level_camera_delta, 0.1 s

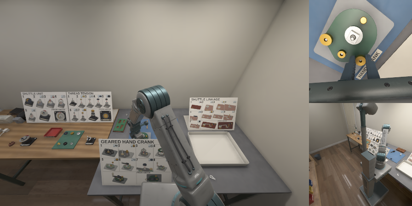R -132 727 448, 0 100 0, 63 0 -78, 21. Base. Camera 788, 0 62 78, 100 0 0

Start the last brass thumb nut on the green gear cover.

R500498501501563501479 B500500500
